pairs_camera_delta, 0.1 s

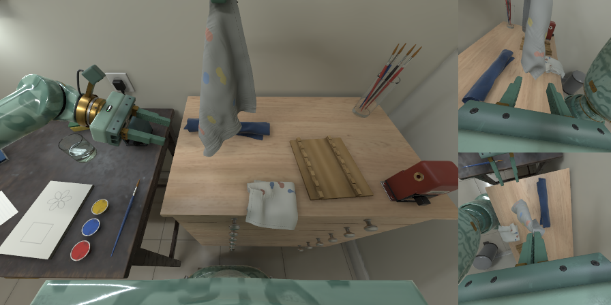R -14 -212 219, 0 43 90, 1 -90 43, 2. L -158 -51 402, 91 24 35, 0 82 -57, 49. Base. Head 0 55. Camera 1281, 0 -57 -82

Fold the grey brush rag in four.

R: position x=+0 y=+0 z=+0 rotation rx=+0.1 ry=+0.0 rz=+0.0 grip=+1 | L: position x=+0 y=+0 z=+0 | base forward=+0 left=+0 turn_left=+0.0
